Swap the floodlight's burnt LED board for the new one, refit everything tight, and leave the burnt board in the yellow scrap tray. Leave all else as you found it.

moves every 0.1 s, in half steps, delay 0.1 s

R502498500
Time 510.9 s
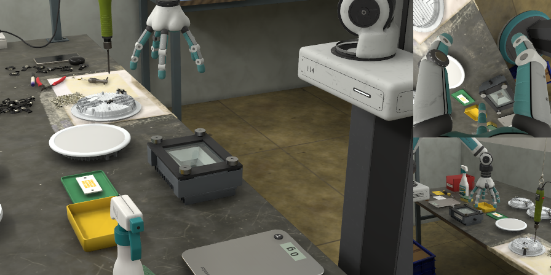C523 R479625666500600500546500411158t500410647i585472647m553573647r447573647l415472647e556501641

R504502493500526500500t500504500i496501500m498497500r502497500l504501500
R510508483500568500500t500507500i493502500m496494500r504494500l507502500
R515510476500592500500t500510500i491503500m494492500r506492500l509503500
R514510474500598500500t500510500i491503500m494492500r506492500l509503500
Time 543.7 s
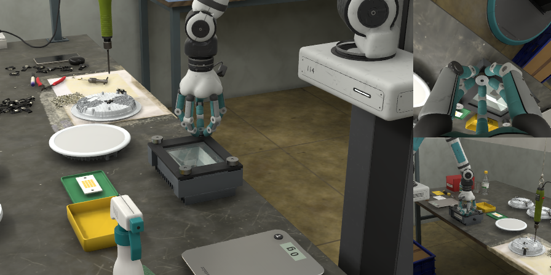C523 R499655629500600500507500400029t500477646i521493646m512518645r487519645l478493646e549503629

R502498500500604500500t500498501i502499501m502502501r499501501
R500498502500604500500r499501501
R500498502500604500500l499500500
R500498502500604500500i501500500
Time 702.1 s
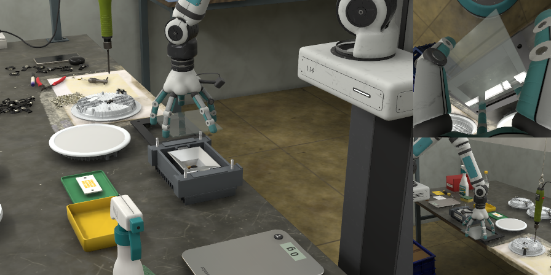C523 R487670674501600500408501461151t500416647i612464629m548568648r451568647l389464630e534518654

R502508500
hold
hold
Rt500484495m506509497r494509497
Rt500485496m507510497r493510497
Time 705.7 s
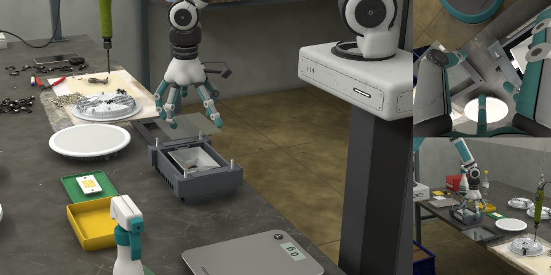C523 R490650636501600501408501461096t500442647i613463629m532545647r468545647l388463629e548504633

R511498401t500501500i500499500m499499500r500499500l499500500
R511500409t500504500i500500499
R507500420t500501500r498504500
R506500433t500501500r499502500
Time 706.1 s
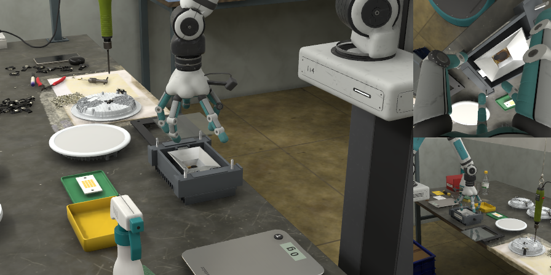C523 R492650615500600501408501461091t500445647i612463630m531542647r469542647l387463629e549504624

R505502445i503499497
R505504460i504499496
R504504472
R503502487
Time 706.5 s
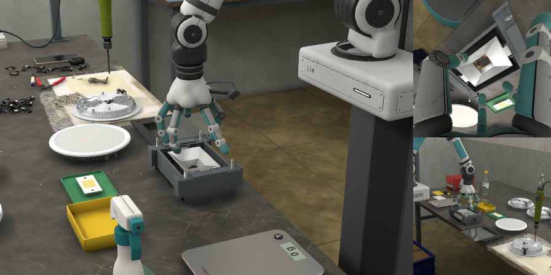C523 R493651604501600500408501461092t500446647i610464632m531544647r469543646l387463629e549504619

hold
hold
R500498502
hold
hold
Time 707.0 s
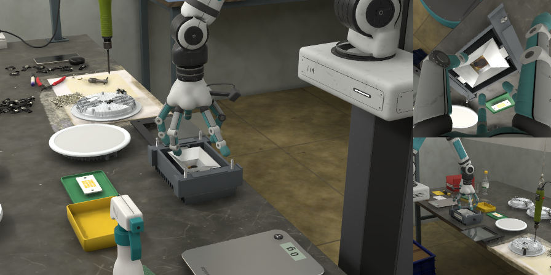C523 R493651602500600500408500461092t500446647i610465632m531544647r469543646l387463629e549505618

hold
R499498504
hold
hold
hold
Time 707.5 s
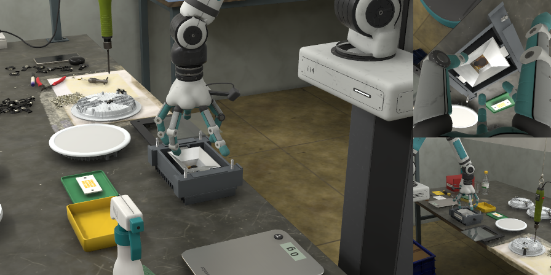C523 R493651603500600500408500461092t500446647i610465632m531544647r469543647l387463629e549505618

hold
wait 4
R502514501
R504530501
R502534501
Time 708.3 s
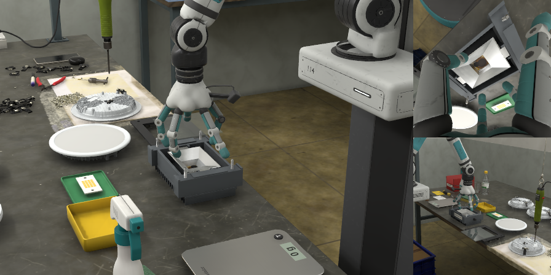C523 R493654603501600500408500461092t500446647i610465632m531544647r469543646l387463629e548505618

R500528500
R502522501
R502516501
hold
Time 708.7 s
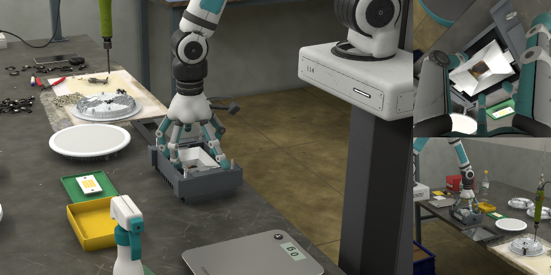C523 R493660602500600500408500461090t500446647i610465632m531542646r469542646l387463629e543509616

hold
R500500502m501503501
Rr499503501
Rt500502500i503499497m499500501r501500501
Rt500505500m497496500r503496500
Rt500509500m494493500r506493500
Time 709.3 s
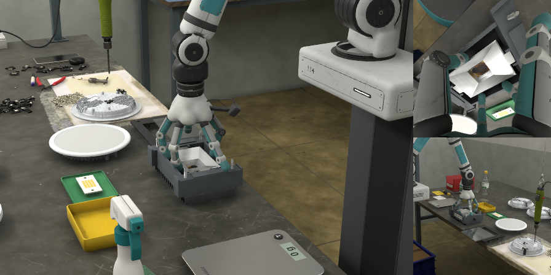C523 R493660603500600500408500461088t500447647i610465632m531542647r469542647l387463629e542509616

Rt500502500m496496500r504496500
Rt500503499i502499498m499499499r501499499l501500501
R502500501t500506499i499500500m498497499r502497499l504501503
Rt500506499i496501503l506502506
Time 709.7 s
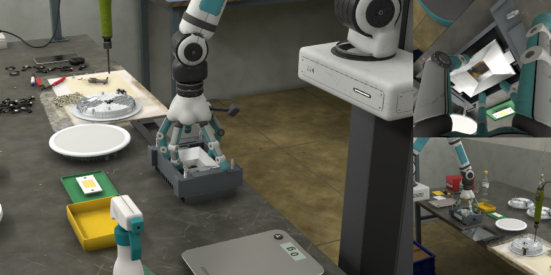C523 R493660602500600500408500461082t500450647i610464632m528539647r472539647l387463629e542509616

Rt500507499i495501504m497496499r503496499l506502505
Rt500506499i497501502m497496499r503496499l506502505
Rt500506499i499500501m498496499l506502505
Rt500508499m496493498r504493499l506502505
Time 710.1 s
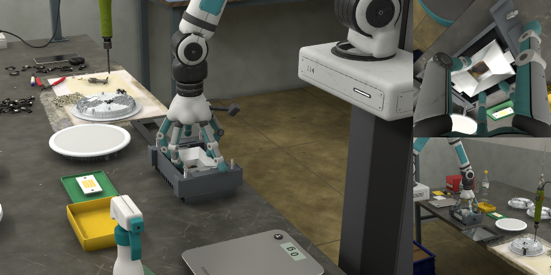C523 R493660602500600500408500461074t500455646i602467638m526537646r474537646l394465635e542509616

Ri501500499l505502504
Rl502501501
hold
hold
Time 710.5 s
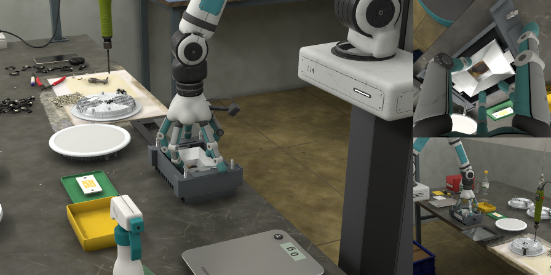C523 R493660602501600500408501461072t500456646i601467639m525536645r475536646l399467639e542509616

R502486501l504501502
R502468501l505502503
R502448501r503495498l506502503
R503436503l505502503
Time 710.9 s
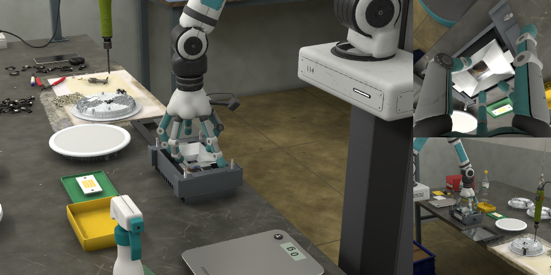C523 R493656602501600500408501461071t500455646i598468641m525535645r475535646l402468641e545507617

R499446513
R495466524
R491480541
R487486559
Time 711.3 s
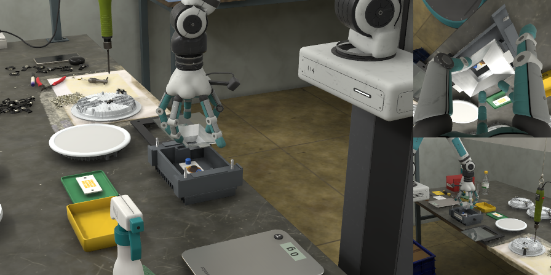C523 R493646606500600500408500461071t500455646i598468641m525535645r475535645l406470643e552502620

R485492576
R482494589
R482496597
R480498597
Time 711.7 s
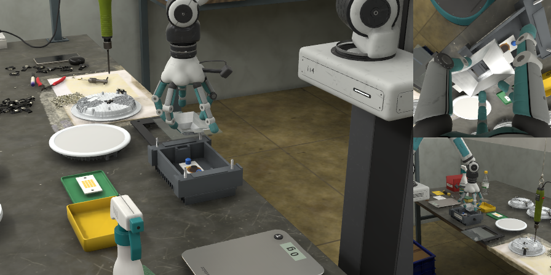C523 R489644623501600499408500461071t500455646i598468641m525535645r475535645l407470643e552502626

R480500597
R482500597
R482498597
R480498595
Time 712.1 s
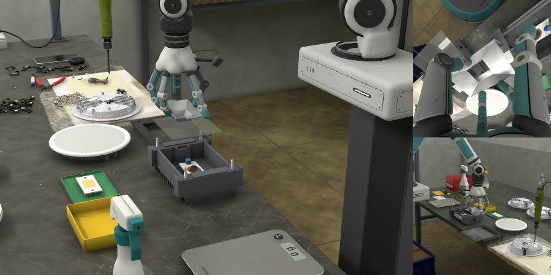C523 R484644644501600499408500461071t500455646i598468641m525535645r475535645l407470643e549504635

R481502591
R484506586
R488518571
R492530553
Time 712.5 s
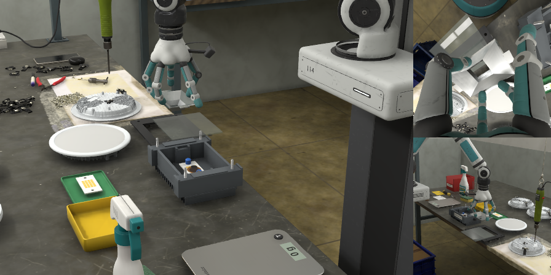C523 R480645664501600499408500461071t500455646i598468641m525535645r475535645l407470643e546507643

R493544532
R496552519
R499550506
R502542501
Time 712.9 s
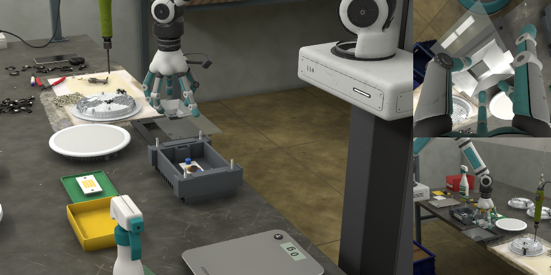C523 R479656671501600500408501461071t500455646i598468641m525535645r475535645l407470643e539513649

R502530500
R502520500500500502500
R502510500
hold
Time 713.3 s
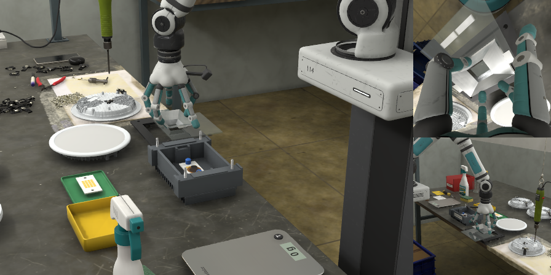C523 R478662671500600500408500461071t500455646i598468641m525535645r475535645l407470643e535517650

hold
R502498500
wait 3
Rt500507498i502499498m498495498r502496499l499499499
Rt500502499i504499497m500499500r499500500l493497495
Rt500495500i509497493m504505501r496505501l487496492
Rt500492500i515495488m506508501r494507501l487496491
Rt500491500i515495488m507508501r494507501l489496491
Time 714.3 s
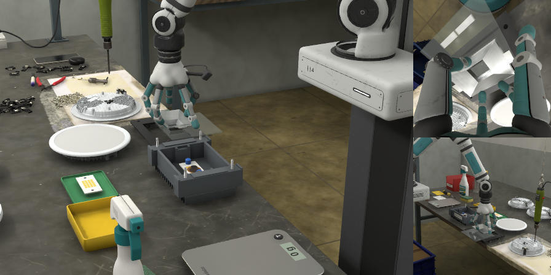C523 R478662671500600500408500461073t500455646i598468641m525536645r474536645l400468639e535517650

Rm504504501l492497493
Rt500498500l494498495
hold
hold
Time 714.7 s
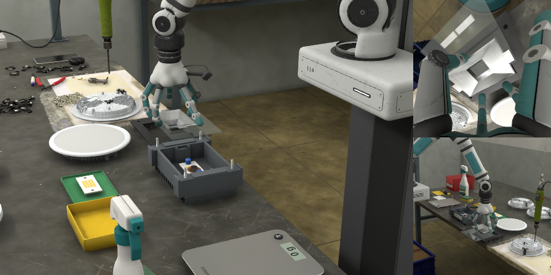C523 R478662671500600500408500461091t500446646i612464630m531543647r469543646l388464630e535517650

hold
Rt500501500
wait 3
R504486499t500502500m498498499r502498500
R503472497t500506500m496495499r504495500
R506458490500506500500t500509500m494492499r505492499
